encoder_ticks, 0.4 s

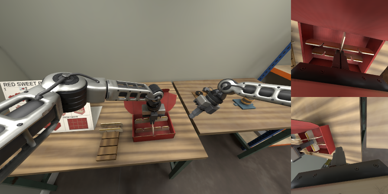R joints 84 71 -105 97 -66 60 -164, 414 -295 111, 1 47 -88, -2 -88 -47, 0. L joints 85 -7 -112 67 -86 69 -109, 433 -82 64, -1 1 -100, -4 -100 -1, 1. Torso joints 475. Base. Head -6 42. Camera 123 -9 535, 74 -8 -67, -11 -99 0
3008,2860,858,3157,1297,2728,182,0,3015,1971,778,2811,1070,2836,813,1,475,0,0,2048,1974,2525

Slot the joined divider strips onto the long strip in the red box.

3007,2860,858,3157,1297,2728,182,0,3004,1966,773,2799,1066,2830,809,0,475,0,0,2048,1975,2525
